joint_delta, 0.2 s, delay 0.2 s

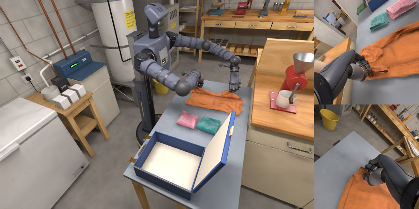R joints 77 18 -104 110 67 -41 8, 354 99 48, 0 0 -100, 0 100 0, 2, tips 16 41 122, 21 58 124, 4 58 125, -13 55 122, -27 57 109. L joints 73 31 -81 70 100 -56 -42, 622 99 88, 0 0 -100, -30 95 0, 0, tips 16 -41 122, 21 -57 124, 4 -57 125, -13 -54 122, -28 -55 109. Torso joints 692. Base. Camera 637 -1046 854, -39 66 -64, 89 45 -9

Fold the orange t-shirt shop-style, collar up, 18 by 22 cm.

R496527498515498514487498t500501500i500500500m500500500r500501500l500501500 L493448508449511479444499t500498499i500502499m500500499r500500500l500500500
